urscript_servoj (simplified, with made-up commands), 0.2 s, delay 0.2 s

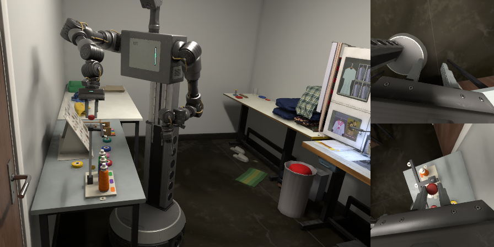R joints 102 -2 -116 82 -49 -1 -44, 599 60 347, 29 26 -92, 65 -76 0, 27. L joints -28 -2 4 127 -41 -107 -30, 198 262 94, -9 19 -98, 91 41 0, 46. Torso joints 927. Base. Camera 1493 988 750, -85 -43 -31, -47 88 9
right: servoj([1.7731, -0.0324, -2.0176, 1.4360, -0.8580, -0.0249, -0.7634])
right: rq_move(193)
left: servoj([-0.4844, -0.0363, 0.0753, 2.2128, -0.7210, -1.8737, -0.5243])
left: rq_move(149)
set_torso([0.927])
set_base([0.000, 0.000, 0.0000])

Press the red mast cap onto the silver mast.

right: servoj([1.7408, -0.0789, -2.0349, 1.3213, -0.8406, 0.0099, -0.8106])
right: rq_move(215)
left: servoj([-0.4848, -0.0357, 0.0737, 2.2135, -0.7221, -1.8740, -0.5215])
set_base([0.000, 0.000, 0.0001])
